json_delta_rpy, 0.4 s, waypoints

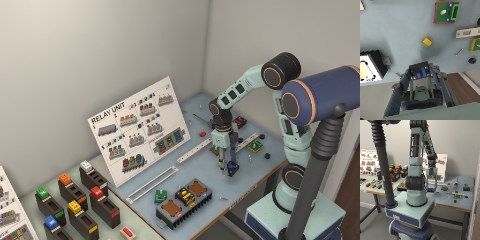R 325 22 76, -25 -7 -97, 25 -97 0, 57. Base. Camera -496 985 1382, 58 -49 -65, -62 -78 4

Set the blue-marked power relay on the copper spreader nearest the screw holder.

{"arm": {"position": {"x": -0.4, "y": 53.7, "z": 17.7}, "rotation": {"roll": 0.2, "pitch": -0.2, "yaw": -32.3}, "grip": 0.35}}
